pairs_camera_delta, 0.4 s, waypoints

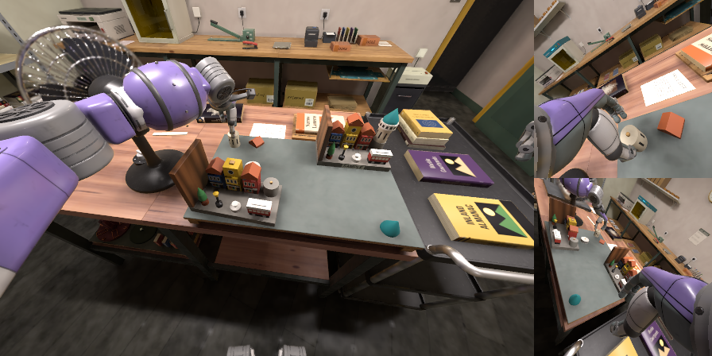R 430 -21 263, 0 66 75, -48 -66 58, 46, tips 15 16 124, 23 78 126, 7 77 125, -10 40 66. L -120 -173 621, 0 66 75, 16 75 -65, 53, tips 15 -13 124, 24 -81 125, 6 -81 126, -10 -40 66. Base. Head 0 49. Camera 466, 0 -66 -75

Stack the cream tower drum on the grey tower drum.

R: position x=+0 y=+0 z=+0 grip=+1 thumb thumb_x=+0 thumb_y=+0 thumb_z=+0 middle middle_x=+0 middle_y=+1 middle_z=+0 ring ring_x=+0 ring_y=+0 ring_z=+0 | L: position x=-1 y=+24 z=+27 grip=+1 thumb thumb_x=+0 thumb_y=+0 thumb_z=+0 index index_x=+0 index_y=+0 index_z=+0 ring ring_x=+0 ring_y=+0 ring_z=+0
